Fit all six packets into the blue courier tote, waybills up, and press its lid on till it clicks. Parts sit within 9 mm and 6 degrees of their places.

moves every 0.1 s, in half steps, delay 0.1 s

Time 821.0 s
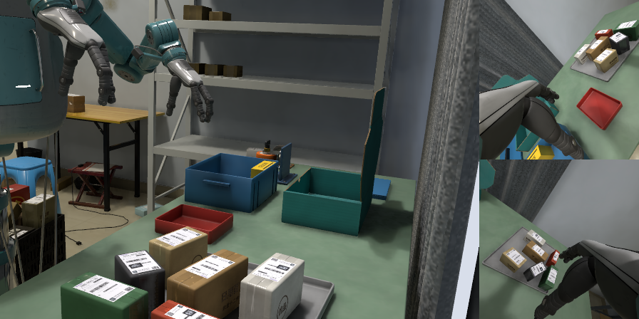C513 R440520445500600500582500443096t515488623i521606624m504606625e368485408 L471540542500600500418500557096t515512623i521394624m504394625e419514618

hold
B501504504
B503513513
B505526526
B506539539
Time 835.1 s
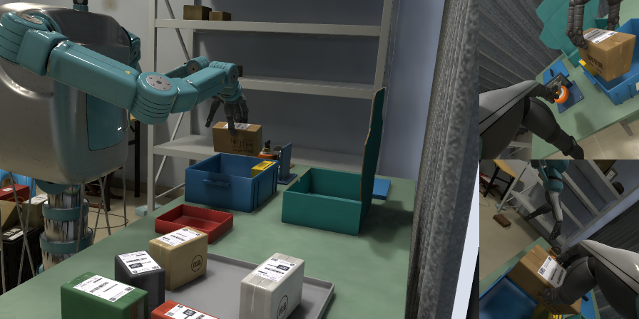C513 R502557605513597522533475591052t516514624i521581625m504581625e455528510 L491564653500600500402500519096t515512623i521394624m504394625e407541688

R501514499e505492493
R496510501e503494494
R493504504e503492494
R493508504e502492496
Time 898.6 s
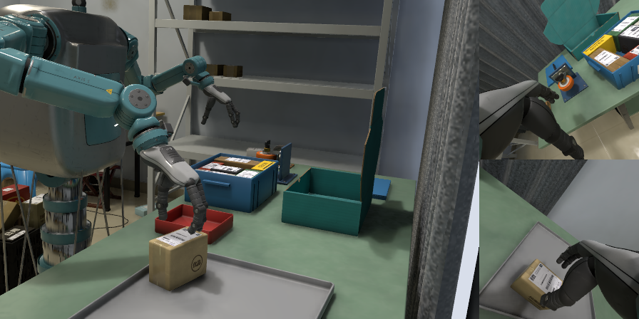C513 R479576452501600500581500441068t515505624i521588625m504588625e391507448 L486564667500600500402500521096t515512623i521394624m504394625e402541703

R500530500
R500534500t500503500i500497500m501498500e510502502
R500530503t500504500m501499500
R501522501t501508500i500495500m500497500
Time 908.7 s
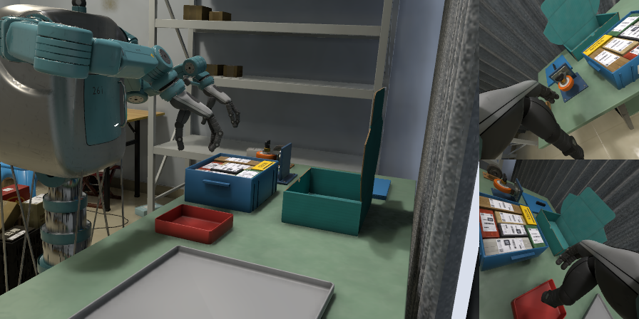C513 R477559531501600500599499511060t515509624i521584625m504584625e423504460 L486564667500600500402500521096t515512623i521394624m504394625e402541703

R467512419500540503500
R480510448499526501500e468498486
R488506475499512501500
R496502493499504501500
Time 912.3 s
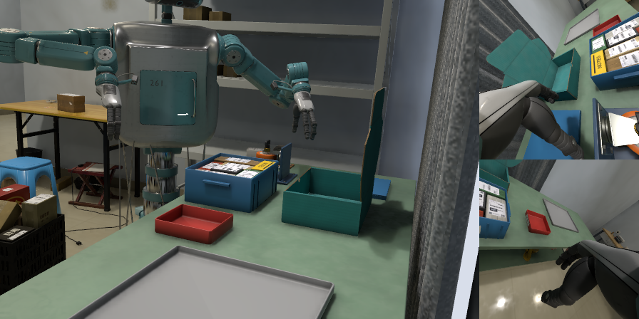C513 R415561576500600500531500405060t515509624i521584625m504584625e334505597 L557564639500600500469500595096t515512623i521394624m504394625e546541729

hold
L514500498500506500500t500497501i500503501m500503500
L534500496500516500500t500492501i500508501m500509500
L566502492500530500500t500488501i500511501m500512500
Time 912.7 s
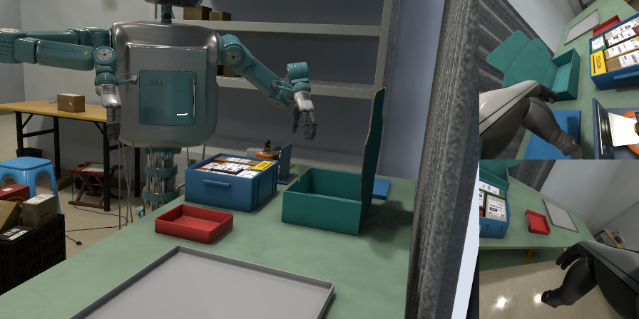C513 R415561576500600500532500405060t515509624i521584625m504584625e334505597 L557564639500600500470500595096t515512623i521395624m504394625e546541729

L594504488500542500500t500488500i500512500m500512500
L614504483500550500500t500489500i500511500m500512500
L620506483500552500500t500488500i500511500m500512500
L608514485499548499500t500486500i500511500m500512500
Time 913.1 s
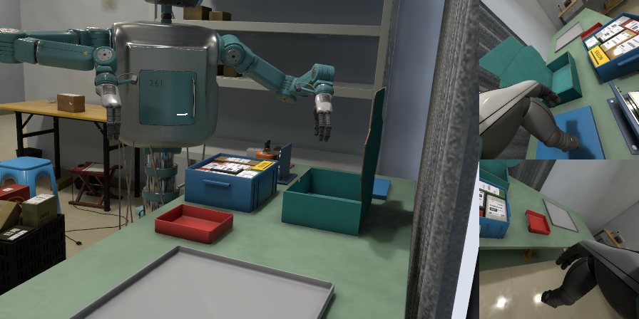C513 R415561576500600500532500405060t515509624i521584625m504584625e334505597 L575565636499600501498499600072t515497624i521410626m504409625e553533725

L591526490499540499500t500488500i500511500m500512500
L577538492499532499500t500489500i500512500m500512500
L561556496499524499500t500491500i500511500m500511500
L541572495499518499500t500492500i500506500m500505500
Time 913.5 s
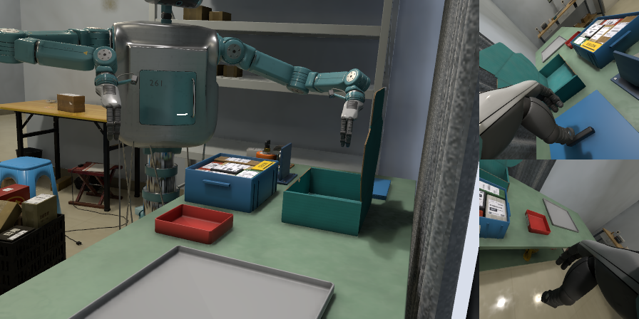C513 R415561576500600500531500405060t515509624i521584625m504584625e334505597 L595569634499600500527500596043t515482624i521424626m504425625e562525711

L520584495t500497500i500504500m500503500
L506578497501504499500t500501500
L500562500t500494498i500506498m500504499
L501538501t500498500i500501500m500501500
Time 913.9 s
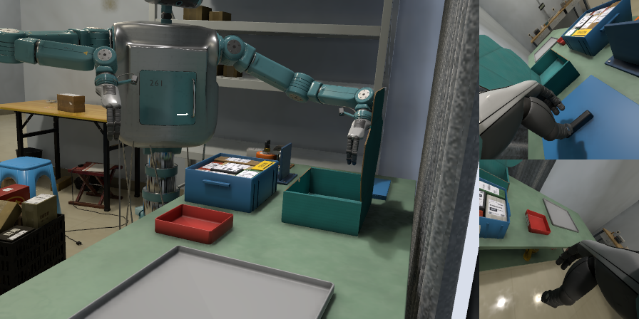C513 R415561576500600500532500405060t515509624i521584625m504584625e334505597 L600585633499600500536501593030t515476625i521431626m504431625e560532701

L500518500i500499500
hold
L500500500
hold
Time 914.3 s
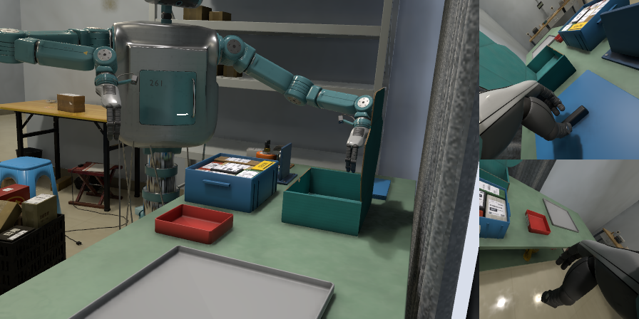C513 R415561576500600500532500405060t515509624i521584625m504584625e334505597 L600590633499600500536500593027t515474624i521432625m504432625e559534699

hold
L501508499
L501516499
L500526500
L500532500t500498500i500501500m500502500
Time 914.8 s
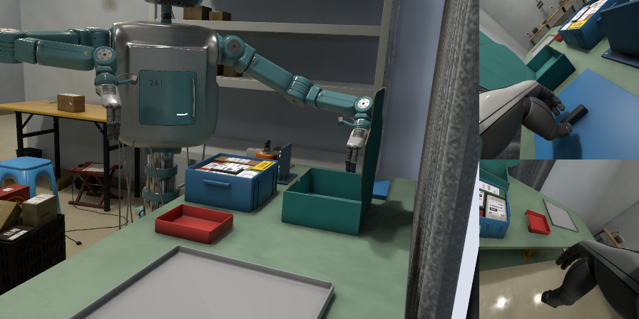C513 R415561576500600500532500405060t515509624i521584625m504584625e334505597 L601592633500600500536500593027t515474625i521432625m504432625e559534698

L500532500500498497500t500497500m500501500
L500524500t500493498i500504499m500502499
L500514500500500500500t500499500i500502500m500502500
Lt500497499i500502500
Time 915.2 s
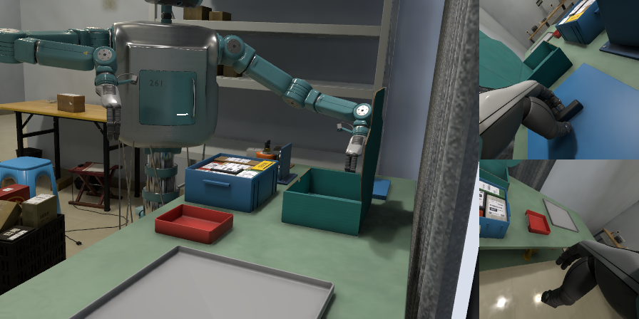C513 R415561576500600500532500405060t515509624i521584625m504584625e334505597 L601598633501600500535500594023t515471624i521433625m504433625e558537697

Lt501493498i500504499m500502499
L500500500t500501500i500499500m499500500
Lt500499500i500501500m500501500
Lt499502502i500501501m500502501
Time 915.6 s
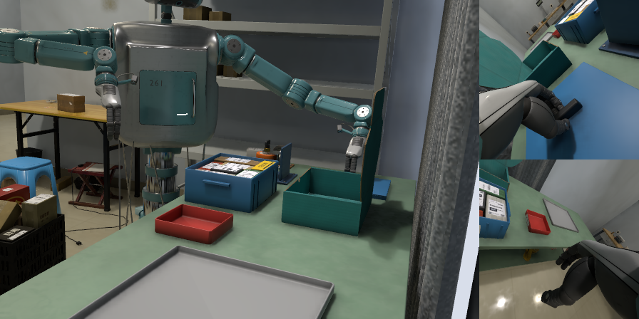C513 R415561576500600500532500405060t515509624i521584625m504584625e334505597 L601599633500600500535500594017t516468623i521436625m504435625e558537696

Lt500499501m500504500
Lt500498501i500504500m500505500
Lt500496500i500505500m500505500
Lt500495500i500505500m500499500
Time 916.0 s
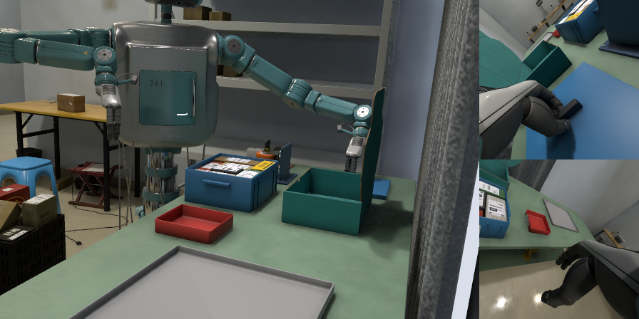C513 R415561576500600500532500405060t515509624i521584625m504584625e334505597 L601599633500600500535500594013t515467624i521439625m504439625e558537696

Lt499500500i500503500m500498500
Lt500495498i500502499m500502499
Lt501490497i500505498m500505499
Lt501486495i499508497m500506498
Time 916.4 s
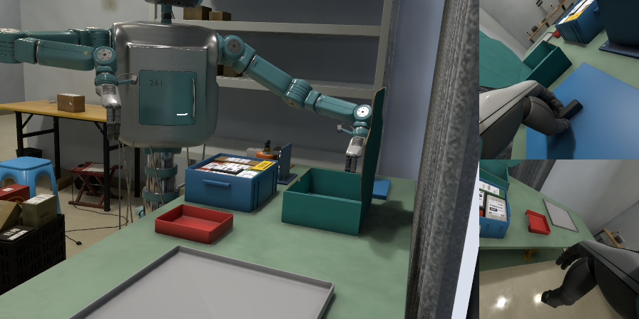C513 R415561576500600500532500405060t515509624i521584625m504584625e334505597 L601599633500600500535500594011t515466624i521440626m504440625e558537696

Lt501487496
Lt501487496
Li500508497
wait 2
L496484504500502500500
L487466512500504500500
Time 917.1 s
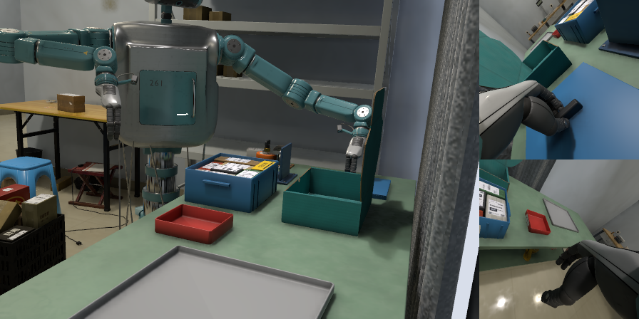C513 R415561576500600500532500405060t515509624i521584625m504584625e334505597 L601599633500600500535500594009t515465624i521441625m504440625e558537696

L465444529500512500500
L441424540500518500500e510454594
L445398517500514500500e515440573
L460380485e518438532
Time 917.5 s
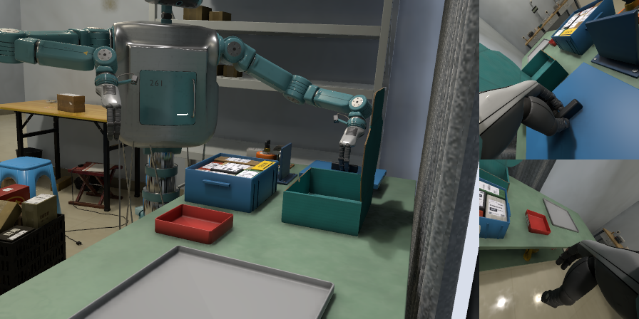C513 R415561576500600500532500405060t515509624i521584625m504584625e334505597 L594589638501600500542499591009t515465624i521441625m504440625e559532709

L462376459500504503500e520444501
L450386445499508501500
L422420441500522500500
L397452440500536500500
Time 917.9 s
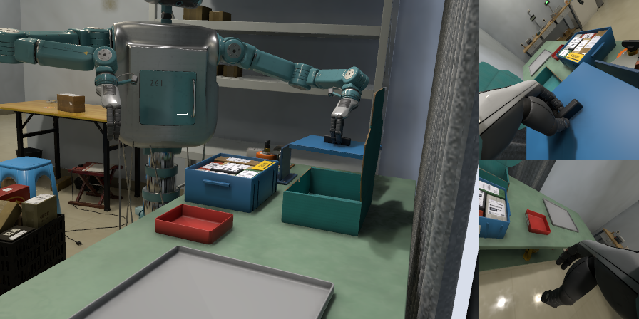C513 R415561576500600500531500405060t515509624i521584625m504584625e334505597 L585564631501600500547499588009t515465624i521441625m504440625e563520712

L380474439500546503500
L377484439500552503500
L376494437499558501500
L377502436499562501500
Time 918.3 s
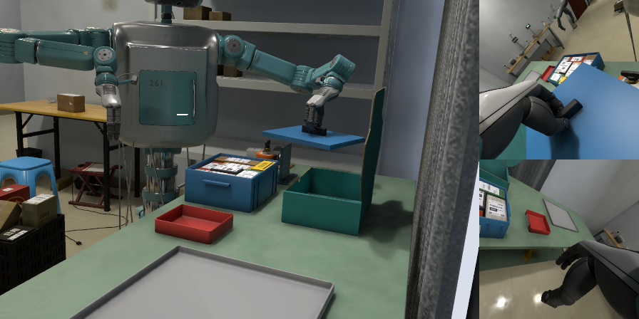C513 R415561576500600500532500405060t515509624i521584625m504584625e334505597 L561557619500600501571499570009t515465624i521441625m504440625e563525699

L377508436499564501500
L379514435500566500500
L380516436500568500500
L380516436499570501500e442502380
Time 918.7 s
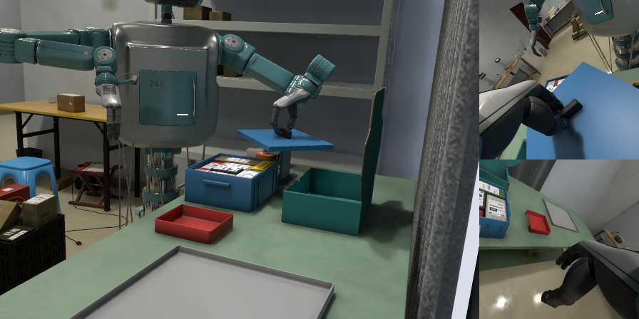C513 R415561576500600500531500405060t515509624i521584625m504584625e334505597 L536559606500600500595500530009t515465624i521441625m504440625e556533676

L380518436499570501500e440482384
L385520439500566500500e435470389
L407528452500552500500e438480413
L437536466499536501500
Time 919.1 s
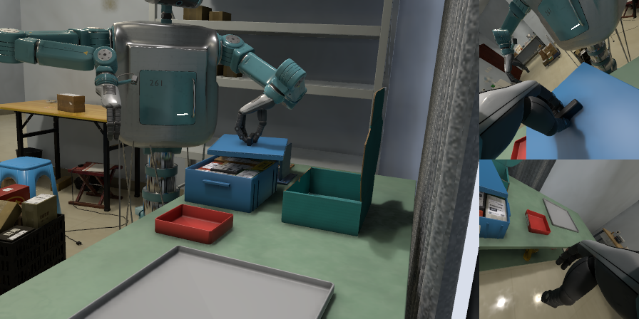C513 R415561576500600500531500405060t515509624i521584625m504584625e334505597 L511563592500600500598500480009t515465624i521441625m504440625e543531651

L470534484499518501500
L490524495
L500512500499500499500
hold
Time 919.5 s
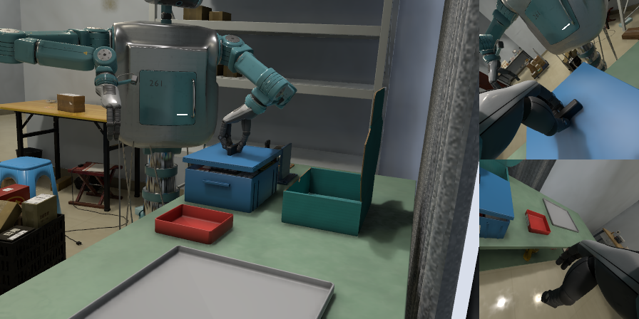C513 R415561576500600500532500405060t515509624i521584625m504584625e334505597 L502570588500600500593500464009t515465624i521441625m504440625e536531643

hold
L500506500499498501500
L499516501497498503500
L499520501
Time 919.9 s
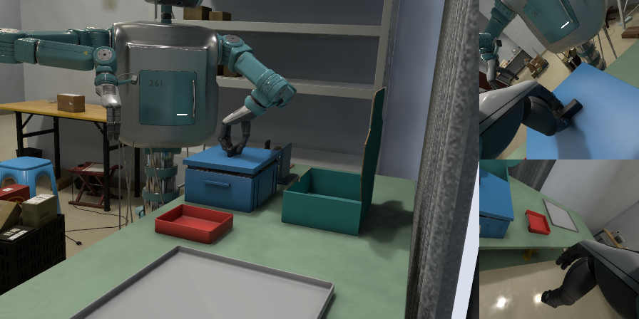C513 R415561576500600500532500405060t515509624i521584625m504584625e334505597 L502571588500600499593500464009t515465624i521441625m504440625e536531644

L500518500
L500518500
L500516500
hold
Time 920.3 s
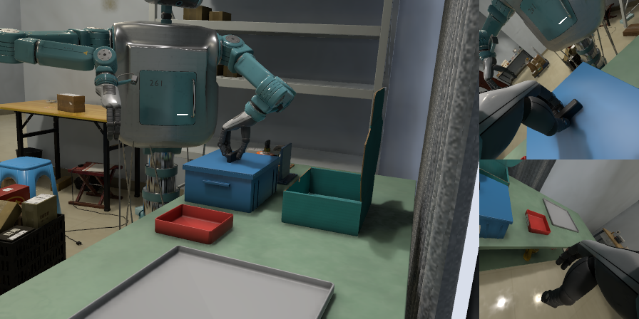C513 R415561576500600500532500405060t515509624i521584625m504584625e334505597 L502575588499600498594500465009t515465624i521441625m504440625e535533645

hold
hold
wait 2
L500506500
L500514500
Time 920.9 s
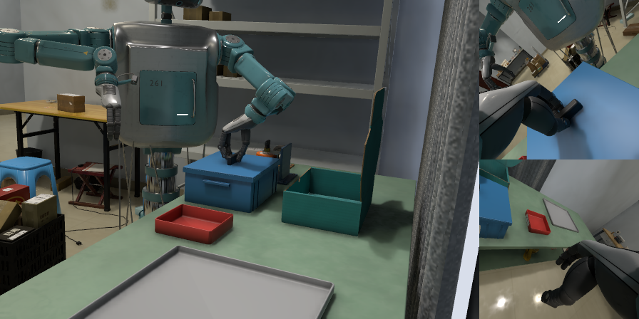C513 R415561576500600500532500405060t515509624i521584625m504584625e334505597 L502577588499600498594500465009t515465624i521441625m504441625e535534645

L499520501
L499526501
L500530500
L500536500
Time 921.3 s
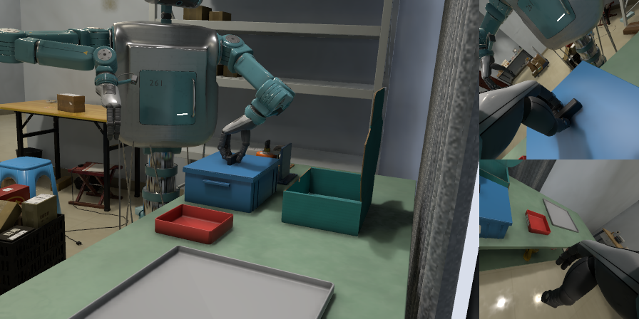C513 R415561576500600500532500405060t515509624i521584625m504584625e334505597 L502577588499600497594500465009t516465624i521442625m504441625e535534645

hold
L499534501
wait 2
L499522501
L499512501
